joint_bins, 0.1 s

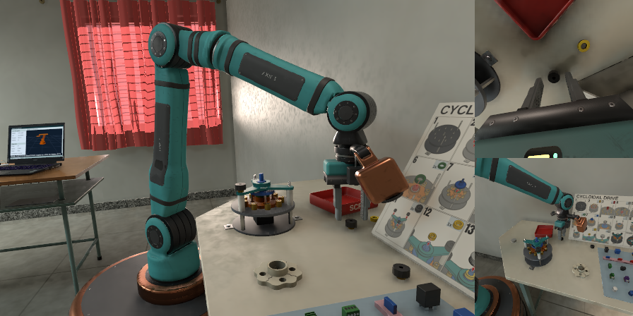R joints 25 4 113 0 63 62, 607 -254 34, 0 0 -100, 100 7 0, 44. Camera 490 -923 282, -19 97 -17, 98 18 -6

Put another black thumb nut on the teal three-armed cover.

128 128 129 128 127 128 101
